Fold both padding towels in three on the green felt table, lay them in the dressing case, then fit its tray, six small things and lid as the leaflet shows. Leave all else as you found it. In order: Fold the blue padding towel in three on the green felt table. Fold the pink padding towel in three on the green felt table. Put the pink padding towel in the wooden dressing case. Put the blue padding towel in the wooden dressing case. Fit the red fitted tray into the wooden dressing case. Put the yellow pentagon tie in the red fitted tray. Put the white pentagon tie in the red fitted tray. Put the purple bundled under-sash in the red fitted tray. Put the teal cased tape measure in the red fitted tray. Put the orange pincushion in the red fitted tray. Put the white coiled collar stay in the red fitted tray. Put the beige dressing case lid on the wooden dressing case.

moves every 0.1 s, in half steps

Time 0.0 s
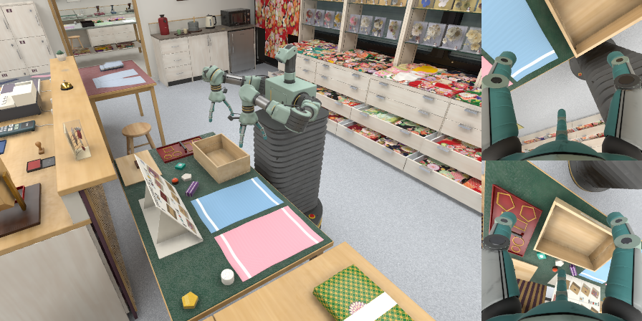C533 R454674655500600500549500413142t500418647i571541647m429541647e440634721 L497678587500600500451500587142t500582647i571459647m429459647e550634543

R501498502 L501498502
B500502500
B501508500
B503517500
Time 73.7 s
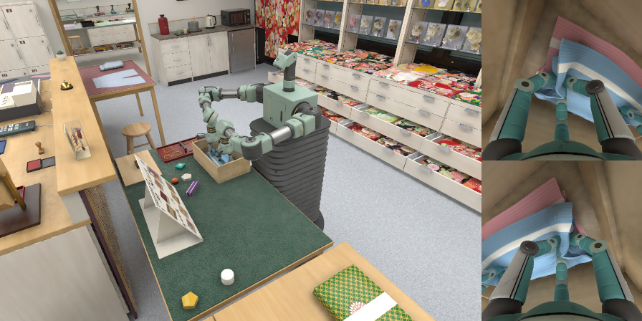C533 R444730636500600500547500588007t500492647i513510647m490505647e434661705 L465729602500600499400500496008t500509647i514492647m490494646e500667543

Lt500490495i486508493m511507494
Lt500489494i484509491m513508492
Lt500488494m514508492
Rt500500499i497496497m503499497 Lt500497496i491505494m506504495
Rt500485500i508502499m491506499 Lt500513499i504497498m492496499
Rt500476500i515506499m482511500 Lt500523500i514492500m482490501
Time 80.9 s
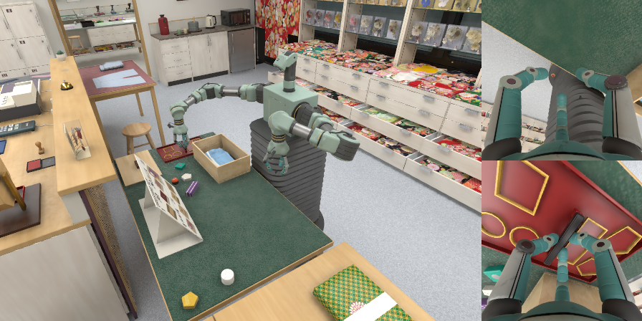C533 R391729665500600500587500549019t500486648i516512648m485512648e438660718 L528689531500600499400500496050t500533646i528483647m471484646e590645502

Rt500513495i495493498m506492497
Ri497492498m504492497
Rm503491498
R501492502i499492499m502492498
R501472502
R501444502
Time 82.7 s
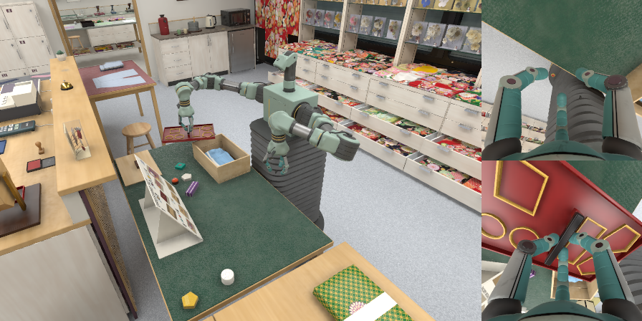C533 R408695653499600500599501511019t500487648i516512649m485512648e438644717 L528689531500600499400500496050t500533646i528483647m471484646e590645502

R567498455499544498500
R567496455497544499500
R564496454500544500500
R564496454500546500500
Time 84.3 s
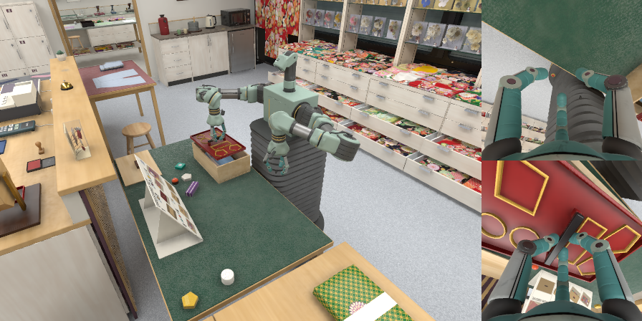C533 R453695620500600500556500417019t500487648i516512649m485512648e432653685 L528689531500600499400500496050t500533646i528483647m471484646e590645502

R520496490
R508496498500506500500
hold
R502496504500500500500
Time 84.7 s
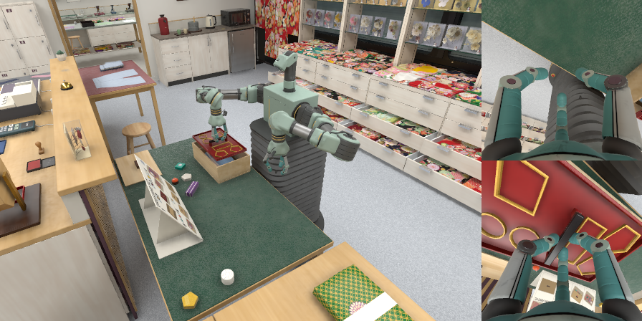C533 R454695619500600500553500415019t500487648i516512649m485512648e432654683 L528689531500600499400500496050t500533646i528483647m471484646e590645502

hold
R502500504
R502514504499500498500
R504530503498500496500
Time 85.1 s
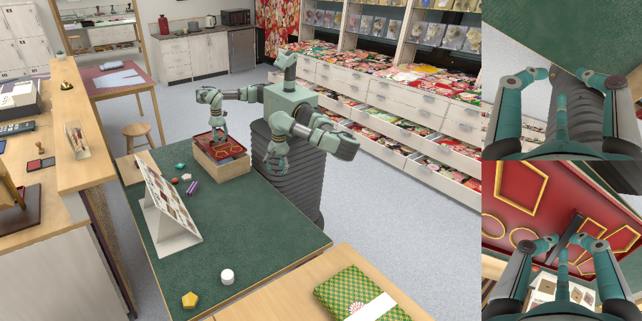C533 R454695619500600500553500415019t500487648i516512649m485512648e432654683 L528689531500600499400500496050t500533646i528483647m471484646e590645502

R504536503
R502532504
R502524504
R502518504
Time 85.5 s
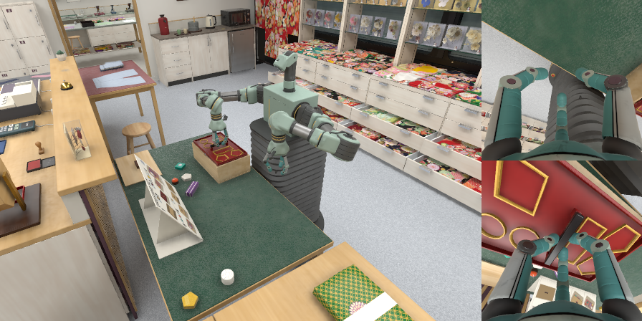C533 R455702619502600499553499415019t500487648i516512649m485512648e432660684 L528689531500600499400500496050t500533646i528483647m471484646e590645502

R502510504
R501504502
R501498502
hold
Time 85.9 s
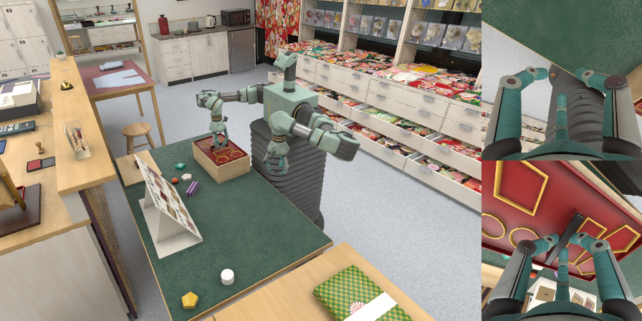C533 R455704619502600499553499415019t500487648i516512649m485512648e432661684 L528689531500600499400500496050t500533646i528483647m471484646e590645502

hold
R502510504
R501524502
R502536504
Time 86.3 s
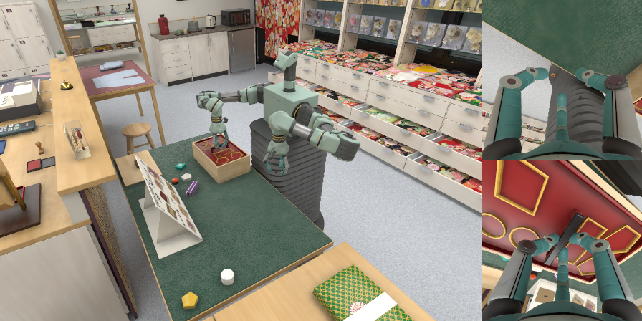C533 R455706619501600499553499415019t500487648i516512649m485512648e432662684 L528689531500600499400500496050t500533646i528483647m471484646e590645502

R501536502
R502534504
R501530502
R502524504
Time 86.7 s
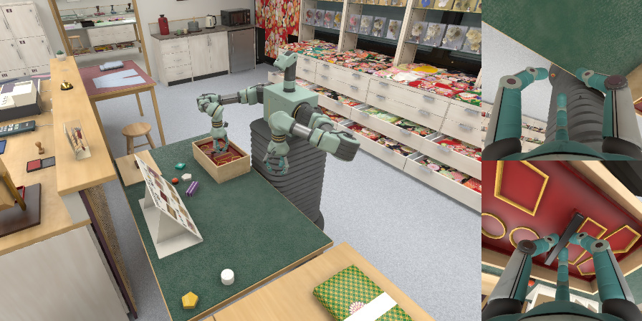C533 R455713619502600499553499415019t500487648i516512649m485512648e432667685 L528689531500600499400500496050t500533646i528483647m471484646e590645502

R501516502
R500508504
hold
hold
R501498502
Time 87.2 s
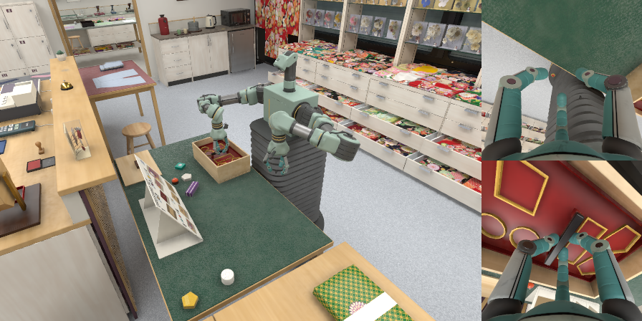C533 R455715619502600499553499415019t500487648i516512649m485512648e433669685 L528689531500600499400500496050t500533646i528483647m471484646e590645502

hold
Rt500497499i506503500m494503500
Rt500494499i505503499m495503499
hold
Rt500494498i506503499m494503499
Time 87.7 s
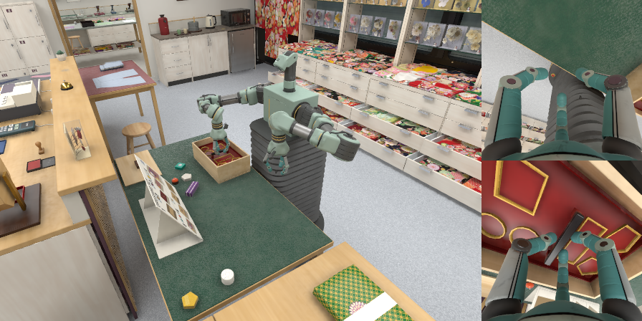C533 R455715619502600499553499415029t500482647i520514648m481515647e433669685 L528689531500600499400500496050t500533646i528483647m471484646e590645502

R501500502t500493499i506502500m493502500
Rt500491500i505501500m494501500
Rt500494500i503500499
hold
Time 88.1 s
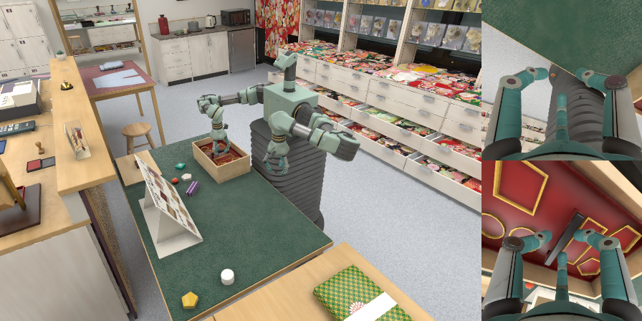C533 R455715619501600499553499415042t500473647i525516647m474516647e433669685 L528689531500600499400500496050t500533646i528483647m471484646e590645502

Rm499499499
hold
R502496504
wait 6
R499500503
hold
hold
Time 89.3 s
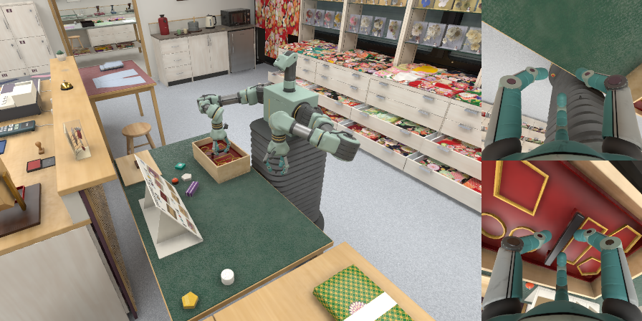C533 R455715619501600499553499415042t500473646i525516647m474515646e433669685 L528689531500600499400500496050t500533646i528483647m471484646e590645502

hold
R501472506
R500444513
R496422542
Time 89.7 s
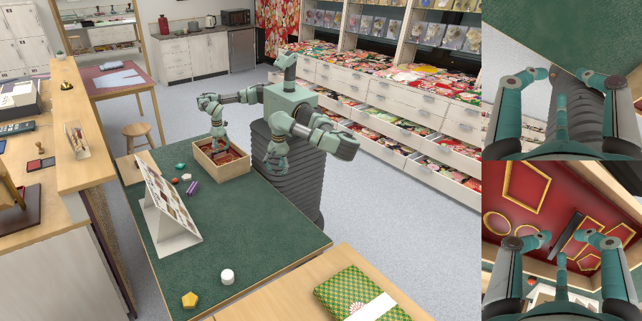C533 R454710620501600499553499415042t500473646i525516647m474515646e432666685 L528689531500600499400500496050t500533646i528483647m471484646e590645502

R495424574
R491442607
R489460624
R486474632
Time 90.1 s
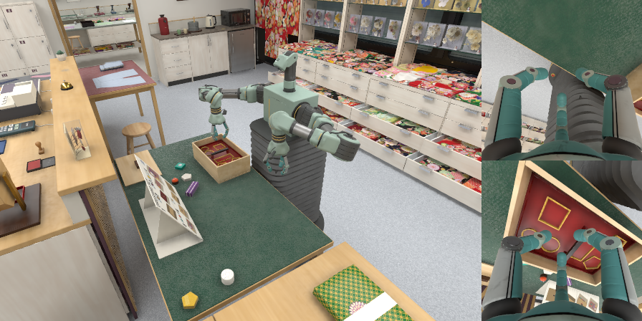C533 R453700636501600499553498415042t500473646i525516647m474515646e433659702 L528689531500600499400500496050t500533646i528483647m471484646e590645502

R486478632
R486478632501502502500
R488476631
R490476632
